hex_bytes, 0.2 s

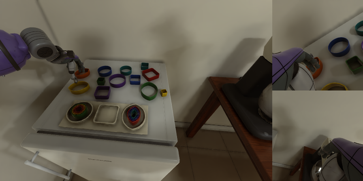R 340 -24 159, 0 100 0, 44 0 90, 96, tips 15 -12 123, 21 106 124, 4 106 125, -13 107 122. L -283 337 449, 0 100 0, 3 0 -100, 69, tips 15 -5 124, 24 -89 126, 7 -89 126, -10 -40 66. Base. Head 26 45. Camera 402, 0 70 71, 100 0 0

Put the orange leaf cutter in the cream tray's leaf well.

8008008008008008000008008008008008008008008008008008008007A264D8008067FF49D464800800800800800800800800800800800800800800800800800
